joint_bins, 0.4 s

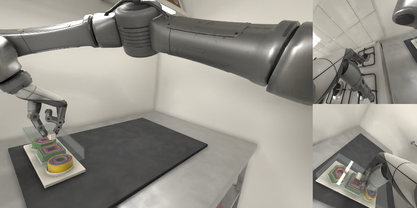R joints 97 44 -107 51 -85 104 -43, 705 -328 106, 0 0 -100, -46 -89 0, 2, tips 16 38 134, 17 64 135, 7 48 68, -11 47 60. L joints 86 35 -57 105 58 -100 80, 674 0 255, 0 0 -100, -100 0 0, 104, tips 9 10 133, 25 -112 135, 7 -113 135, -11 -113 131. Torso joints 670. Base. Camera 291 8 320, 27 -93 -23, -95 -30 9

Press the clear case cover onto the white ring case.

125 126 128 123 129 127 126 0 128 128 128 128 128 128 128 128 128 128 128 128 128 128 128 128 128 128 128 255 128 128 128 128 128 128 128 128 128 128 128 128 128 128 128 128
